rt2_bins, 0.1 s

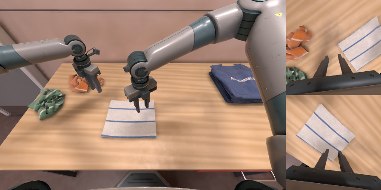R 456 4 950, 1 -4 -100, 51 -86 4, 40. L 592 272 941, -2 -4 -100, -48 -88 5, 40. Base. Head 0 50. Camera 133 2 1438, 64 0 -77, 0 -100 0

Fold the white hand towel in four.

0 123 139 126 128 127 122 176 128 125 125 127 128 134 175 128 128 128 128 128
